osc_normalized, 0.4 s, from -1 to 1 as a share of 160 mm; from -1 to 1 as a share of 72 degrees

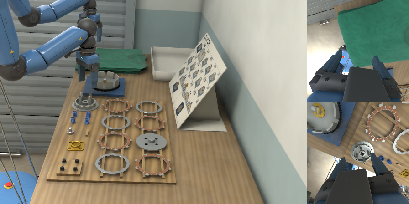R 421 -98 105, 0 0 -100, 31 -95 0, 76. L 553 352 137, 0 0 -100, 72 -70 0, 94. Base. Camera 43 -1519 777, 38 80 -46, 91 -40 7

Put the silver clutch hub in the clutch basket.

[-0.099, -0.113, -0.095, -0.002, -0.002, 0.075, -0.62, 0.000, 0.000, 0.000, 0.000, 0.000, 0.000, -1.00, 0.000, 0.000, 0.000]
